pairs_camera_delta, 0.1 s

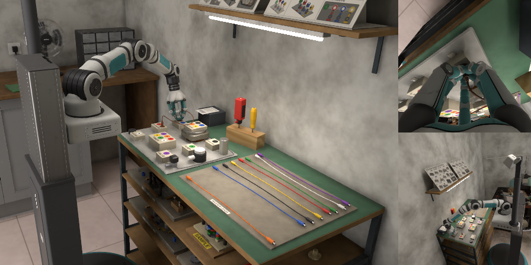R -108 -84 2188, 16 97 17, 56 5 -83, 6, tips 0 -8 145, 9 -2 145, 7 10 147, -7 10 147, -10 -2 146. Base. Camera 817, 2 -92 -38

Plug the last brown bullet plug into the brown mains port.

position x=+0 y=+12 z=+1 rotation rx=-0.4 ry=-0.1 rz=+0.2 grip=+41 thumb thumb_x=+0 thumb_y=+31 thumb_z=-28 index index_x=-41 index_y=+13 index_z=-45 middle middle_x=-27 middle_y=-38 middle_z=-48 ring ring_x=+28 ring_y=-38 ring_z=-48 little little_x=+44 little_y=+13 little_z=-49 | base forward=+0 left=+0 turn_left=+0.0
